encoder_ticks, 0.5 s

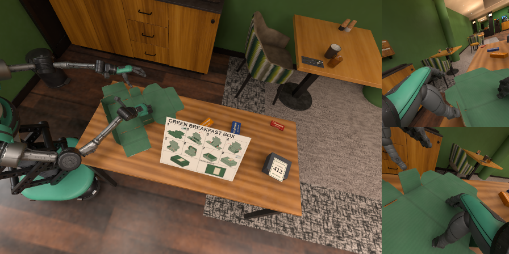R joints 64 26 -37 67 53 -59 13, 709 -153 18, 0 30 -95, 98 17 5, 96, tips 15 -10 123, 21 104 125, 4 106 125, -13 107 122, -28 104 102. L joints 76 18 -59 66 28 -35 55, 775 17 109, 42 -39 -82, -89 1 -45, 96, tips 20 6 124, 21 -106 124, 4 -106 125, -13 -107 122, -28 -104 102. Torso joints 169. Base. Camera 566 -849 1065, 31 38 -87, 86 -51 9
2773,2343,1629,2811,2650,1372,2200,96,15,-10,123,21,104,125,4,106,125,-13,107,122,-28,104,102,2914,2258,1377,2799,2365,1646,2669,96,20,6,124,21,-106,124,4,-106,125,-13,-107,122,-28,-104,102,169,0,0,2048

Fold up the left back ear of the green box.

2770,2338,1628,2799,2654,1378,2190,96,13,-8,123,21,106,124,4,107,126,-13,107,122,-28,104,103,2847,2162,1412,2713,2233,1768,2811,96,22,8,123,21,-106,124,4,-106,125,-13,-107,122,-29,-104,102,168,0,0,2047
